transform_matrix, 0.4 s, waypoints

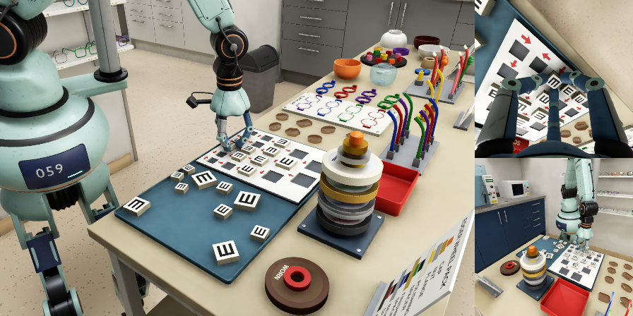R 226 384 31, -1 -1 -100, -50 86 0, 22, tips 0 -19 146, 17 10 146, -16 9 146. Base. Camera 905 -59 485, -70 48 -52, 57 82 -2
matrix: -0.863 -0.505 -0.005 0.226 -0.505 0.863 -0.007 0.384 0.008 -0.003 -1.000 0.031; gripper: 0.022; thumb: 0.000 -0.019 0.146; index: 0.017 0.010 0.146; middle: -0.016 0.009 0.146
base: 0.000 0.000 0.000

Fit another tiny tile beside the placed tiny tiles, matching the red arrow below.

matrix: -0.863 -0.505 -0.005 0.226 -0.505 0.863 -0.007 0.384 0.008 -0.003 -1.000 0.028; gripper: 0.029; thumb: 0.000 -0.022 0.146; index: 0.021 0.012 0.146; middle: -0.019 0.011 0.146
